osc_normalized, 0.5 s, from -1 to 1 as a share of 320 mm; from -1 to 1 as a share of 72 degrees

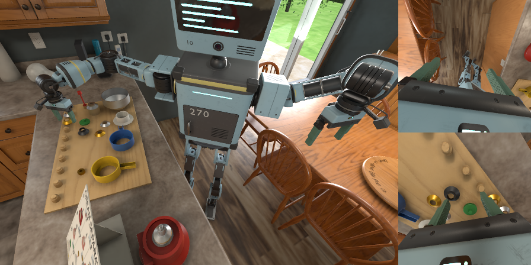R 190 -747 121, 1 1 -100, 7 -100 -1, 71. L 271 404 388, 0 0 -100, 49 -87 0, 110. Base. Camera 786 75 797, -71 -12 -69, -23 97 6

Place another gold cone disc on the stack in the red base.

[-0.171, -0.285, -0.111, -0.002, 0.000, -0.058, -0.29, 0.000, 0.000, 0.000, 0.000, 0.000, 0.000, -1.00, 0.000, 0.000, 0.000]
